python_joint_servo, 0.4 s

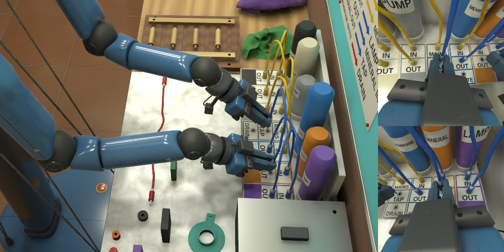R joints -8 8 87 -1 -34 1, 675 -135 83, 87 11 -48, 13 -99 0, 12. L joints -23 16 82 -11 -49 14, 670 6 83, 75 -15 -64, -20 -98 0, 12. Torso joints 742. Base. Camera 528 -812 1111, -5 61 -79, 100 6 -2
right.servo_j([-0.138, 0.133, 1.520, -0.015, -0.585, 0.015])
right.gripper.move(0.012)
left.servo_j([-0.394, 0.285, 1.430, -0.192, -0.862, 0.251])
left.gripper.move(0.012)
torso.move(0.742)
base.move(0.000, 0.000, 0.000)

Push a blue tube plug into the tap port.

right.servo_j([-0.135, 0.120, 1.442, -0.007, -0.421, 0.004])
right.gripper.move(0.000)
left.servo_j([-0.392, 0.290, 1.376, -0.199, -0.813, 0.262])
left.gripper.move(0.000)
